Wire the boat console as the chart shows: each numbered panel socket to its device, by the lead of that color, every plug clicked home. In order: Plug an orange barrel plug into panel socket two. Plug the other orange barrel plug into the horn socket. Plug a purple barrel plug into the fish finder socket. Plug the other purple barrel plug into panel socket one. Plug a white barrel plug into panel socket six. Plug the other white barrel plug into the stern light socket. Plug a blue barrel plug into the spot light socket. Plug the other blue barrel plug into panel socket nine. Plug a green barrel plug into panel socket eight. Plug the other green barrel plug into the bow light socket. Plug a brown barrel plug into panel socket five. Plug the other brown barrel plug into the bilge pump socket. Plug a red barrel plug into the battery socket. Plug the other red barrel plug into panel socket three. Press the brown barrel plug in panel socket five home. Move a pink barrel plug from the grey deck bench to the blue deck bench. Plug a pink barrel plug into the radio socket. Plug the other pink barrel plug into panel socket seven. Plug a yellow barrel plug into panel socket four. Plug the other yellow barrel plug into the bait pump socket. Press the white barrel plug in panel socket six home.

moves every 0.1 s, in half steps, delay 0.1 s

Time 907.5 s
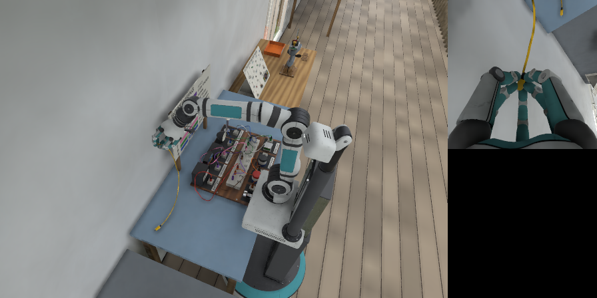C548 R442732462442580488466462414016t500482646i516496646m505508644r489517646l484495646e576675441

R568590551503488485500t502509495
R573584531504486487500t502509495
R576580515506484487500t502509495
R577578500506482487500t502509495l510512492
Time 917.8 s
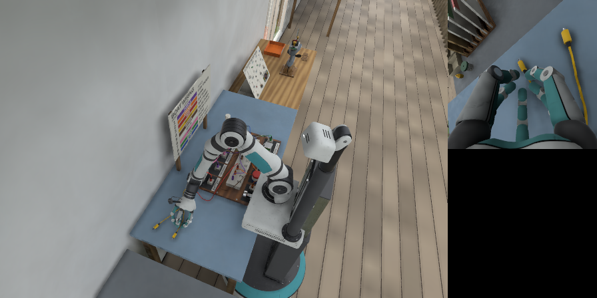C548 R458834417469569435530572563026t500478647i520494646m512517646r488517646l480493647e520698451

R484508466500504502500
R480516459
R481520463l499500500
R487520476500500500500
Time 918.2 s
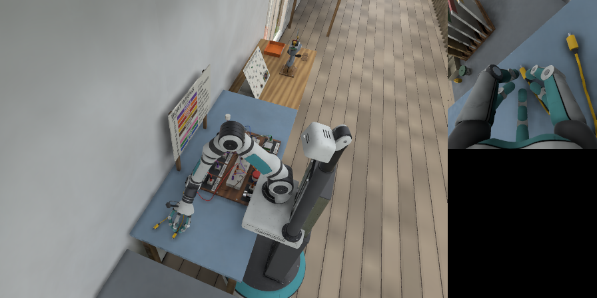C548 R454837409468569435531572562031t500477647i522493646m514519646r487519646l478493647e516701446

R496518491t500502500i499500500m499499500r500499500l501501500
R500512498t500505500i495501500m497496500r503496500l505502500
R502506502t500508500i492503500m495494500r505493500l508503500
R502504502t500510500i490503500m494493501r506493501l510503500
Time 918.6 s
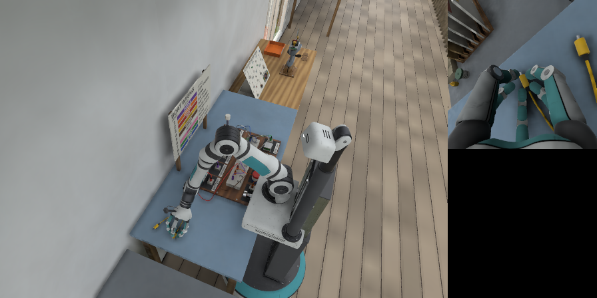C548 R453840407468569435531572562026t500479647i521493646m513516646r487516646l479493647e514703445

R502504502t500505500i495502500m497497501r503497501l505502500
Rt500504500i495502500m496497500r500502500l505501500
R502498502t500502499i497501498m496499498r504498498l504501498
Rt500505497i493502495m494495495r507494495l508502495
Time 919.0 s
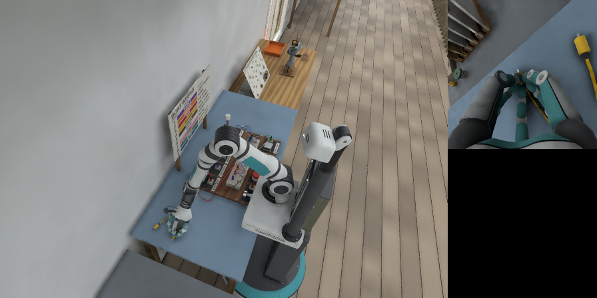C548 R453841407468569436531572562012t500487647i513496647m510510647r490510647l487496647e513704445

R505498503r507494496l507502495
Ri495502497m495496497l505502497
Rt500504498i494502497m494495497r507494496l506502497
hold
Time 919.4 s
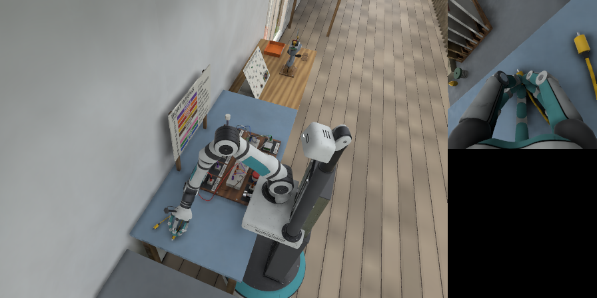C548 R453841408468569436531572562008t500489645i511496645m509509646r491509646l490497645e513704445

hold
Rt500504498i493502497m493495496l507502496
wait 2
R502496502
R502492502
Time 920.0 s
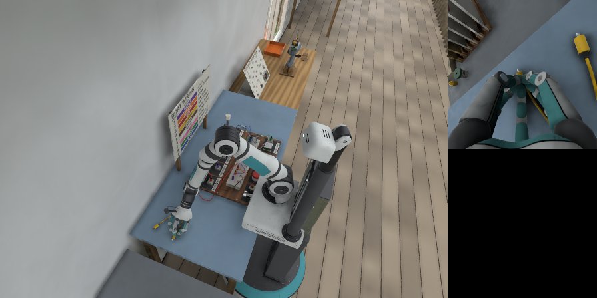C548 R453841408468569436531572562008t500489645i510496645m509509646r491509646l490497646e513704445

R502486502r507494495
R502482502502498500500
R497480505507486495500
R493478507512472490500
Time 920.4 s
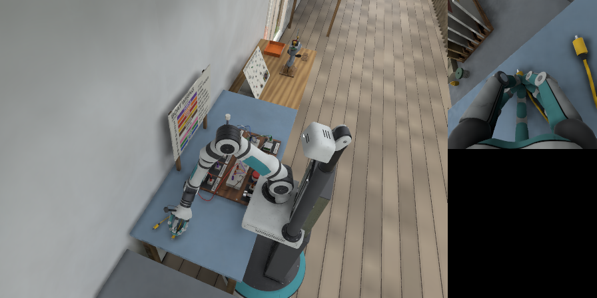C548 R453838408470571436530571564008t500489645i510496646m509509646r491509646l490497646e516702445

R490478510520468488500
R492480510528466489500
R496482509535466490500
R495484507539466491500
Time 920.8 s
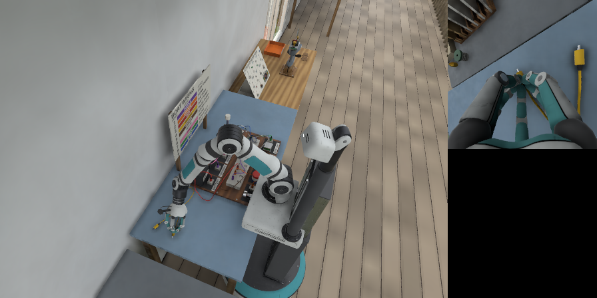C548 R451835410489581442520559578008t500489645i510496646m509509646r491509646l490497646e517700443

R497484505544468494500
R498484502546468498500
R502486500549470501500
R506490497552470505500
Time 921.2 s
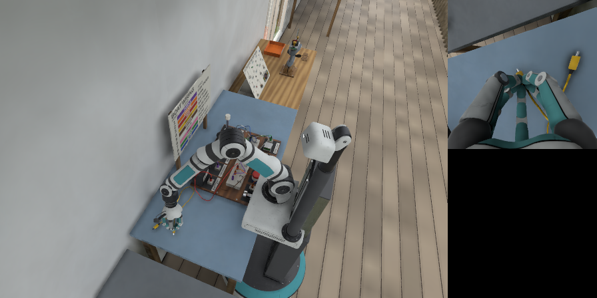C548 R451832411504595470500530595008t500489645i510496646m509509646r491509646l490497646e519699436

R507494495552470507500
R509496492553470511500
R513500494552470515500
R515502493548468518500
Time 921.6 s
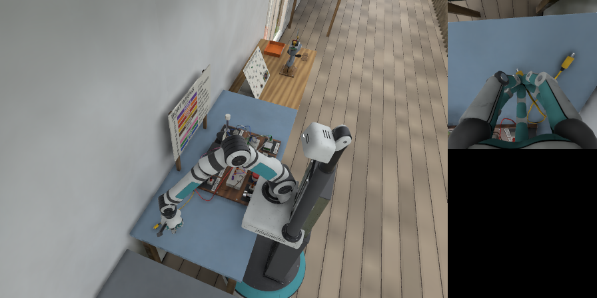C548 R451831412501600509478491597008t500489645i510496645m509509646r491509646l490497646e522698425

R519506492546466518500t500504498i495502497m494495496r506495496l506502497
R519508492544466520500
R521512494539464523500
R520514496532464521500
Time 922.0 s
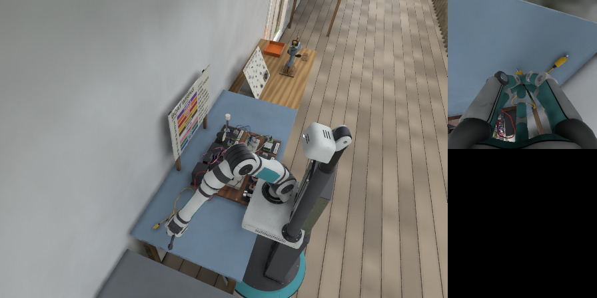C548 R454832411477588543458452577008t500489646i510497646m509509646r491508646l490497646e526698412

R514508499521476513500t500504498i494502496r507495496l507502496
hold
Rr507495496
hold
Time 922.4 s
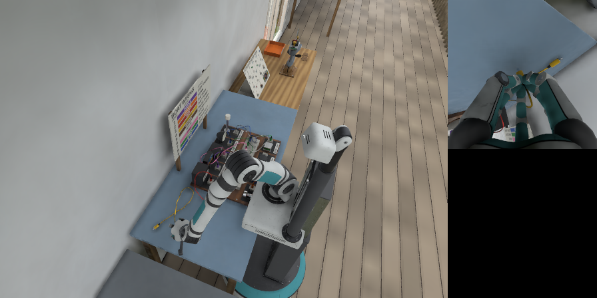C548 R455834411464580549452440564007t500490645i510497645m509509646r491508646l491497646e527699409

hold
R507510495512500510500i494502497l506501497
R512520488524500518500i495502497l505501497
R509518484517500513500t500503498r506496496
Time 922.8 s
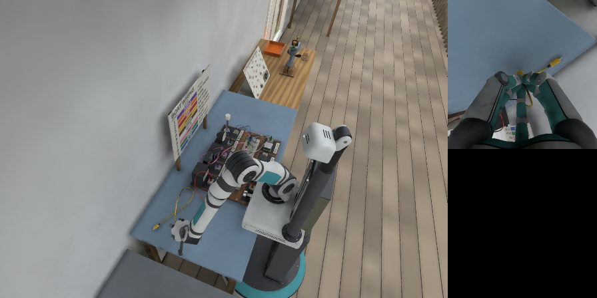C548 R456835410461575553455434560007t500490646i510497645m509509646r491508646l491497645e525703404

R506512489503500504500i495502497m495496496
R507508495493500495500t500501499i497501498m496497497r505498497l503500498
R507506495486500488500t500498500i501499500m498499499r503500499l499499500
R504502499474500478500t500496501i503498501m499500500r501501500l496498501
